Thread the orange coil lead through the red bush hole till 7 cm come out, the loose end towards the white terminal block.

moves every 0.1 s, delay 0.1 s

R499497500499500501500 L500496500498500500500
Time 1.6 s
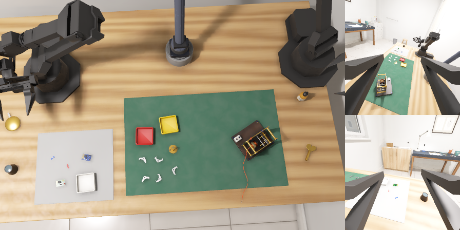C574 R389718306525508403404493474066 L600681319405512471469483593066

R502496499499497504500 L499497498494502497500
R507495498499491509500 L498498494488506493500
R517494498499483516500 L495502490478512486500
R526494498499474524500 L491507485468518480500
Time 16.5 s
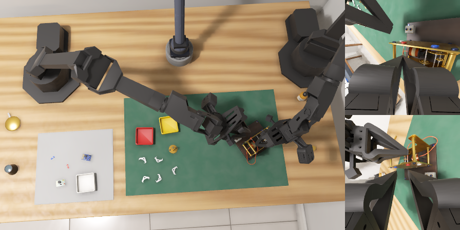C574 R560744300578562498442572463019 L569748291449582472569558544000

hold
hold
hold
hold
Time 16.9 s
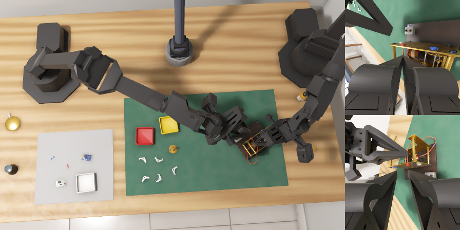C574 R560744300578562498442572463019 L568748291449582472569558544000

hold
R504486498 L497492500
R507490500 L496492502
R509495501499500496500 L495492503
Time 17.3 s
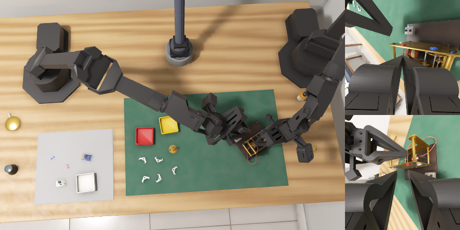C574 R560744300578562498442572463019 L568748291449582472569558544000

R511498503 L495492504
R512498504499499497500 L495492504
R513497505 L496492504
R512494505 L496492503
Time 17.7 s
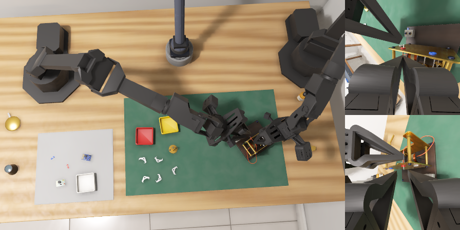C574 R561748300578562498442572463019 L568748292449582472569558544000

R511491504 L496492503
R509487503
hold
hold
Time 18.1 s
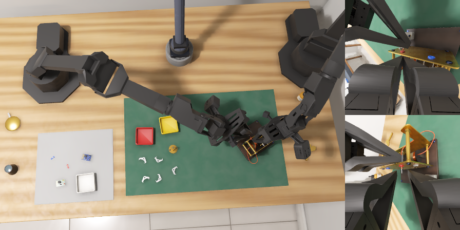C574 R563751301578563498441572463019 L567748294449582472569558544000

hold
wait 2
R505482502499500498500
R505481502
L498491499
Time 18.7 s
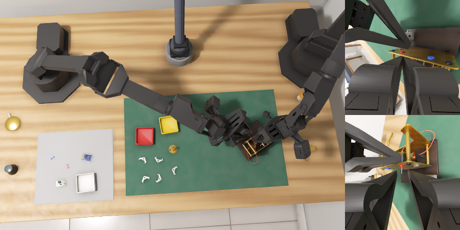C574 R563751300578563498441572463019 L567748294449582472569558544000

R505482503499500497481
hold
hold
hold
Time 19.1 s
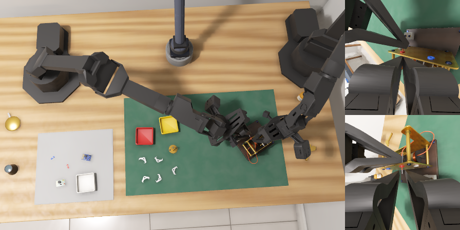C574 R563751300577563498441571463011 L567748294449582472569558544000

hold
hold
L498491499498500501512
hold
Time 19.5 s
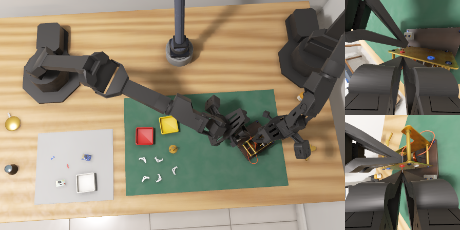C574 R563751300577563498441571463000 L567748294450582472569558544000

hold
hold
L499491496498500502510
L501491491
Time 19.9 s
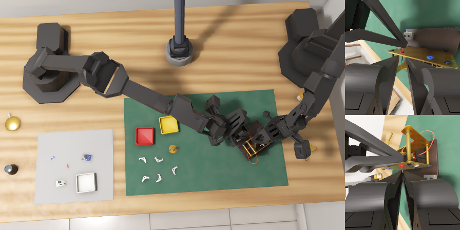C574 R563751300577563498441571463000 L567748294450582472569557544012

R504479503 L505491486
R503473504498500495500 L509491482
R501470506497500495500 L511491481
R500470507497500496500 L511492483
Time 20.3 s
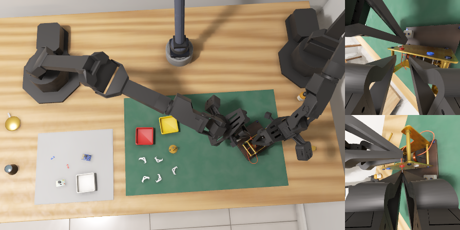C574 R563751300577563498441571463000 L568748292449582473569558544022

L508492485
R502469506
hold
hold
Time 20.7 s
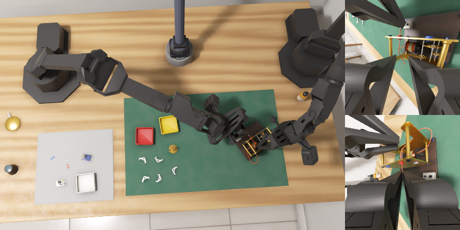C574 R562751301577564497440571462000 L572748289449582472569558544022

hold
R504469503 L498497496499501504490
L496499497500503507500
L494499495500505511500
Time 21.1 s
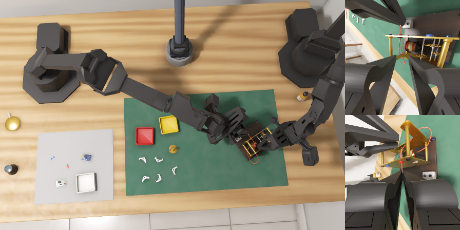C574 R562751302577564497440570462000 L572748289449581473569558544022

L493497492500506514500
L493497491501506515500
L493496491501504514500
L494494491500502510500
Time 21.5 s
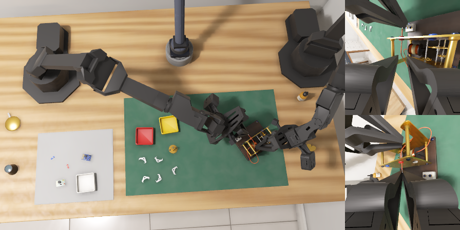C574 R562751302577564497440570462000 L570749289438575478565565539012

hold
L497492493
hold
hold
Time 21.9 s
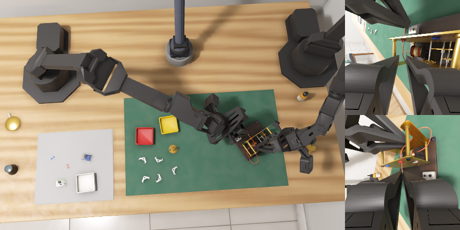C574 R562751302577564497440570462000 L569750288432571481561569540012

L496495493497500501500
L494497493
L492499492
L491498493
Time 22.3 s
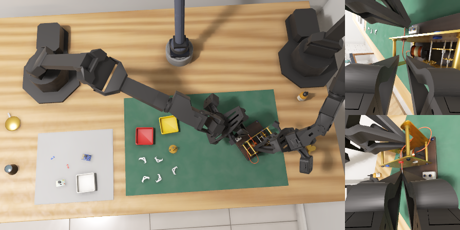C574 R562751302577564497440570462000 L569750288432571481560569540012

L491498494497501501500
L491498494497500501489
L491498494498500501500
hold
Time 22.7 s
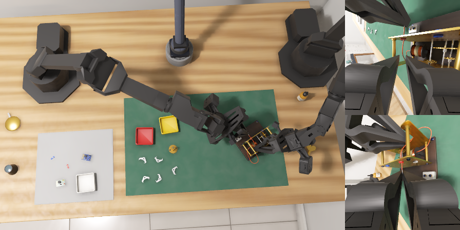C574 R562751302577564497440570462000 L569751288432570480561570538011

hold
hold
hold
L493497495
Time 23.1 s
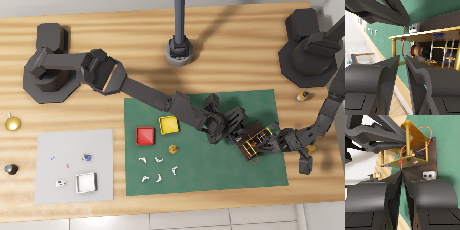C574 R562751302577564497440570462000 L568751287431570480560570538005

hold
L498492495497500501500
L500488498493500500500
L503483501489500499500
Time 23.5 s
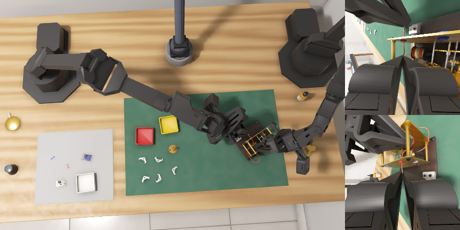C574 R562751302577564497440570462000 L567752288432570481561569539000

L504478505482501498500
L502475506477503497500
L497476506475505496500
L493478504476507495500
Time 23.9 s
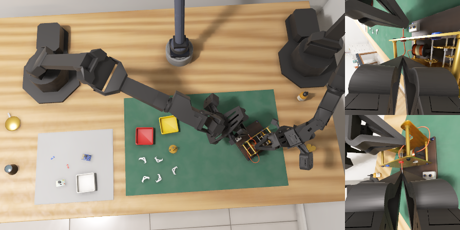C574 R562751302577564497440570462000 L569749288433569472563572527000

R504469502 L489481500479510497500
L487485495482512500500
L487488493488515502500
L488492493495516504500
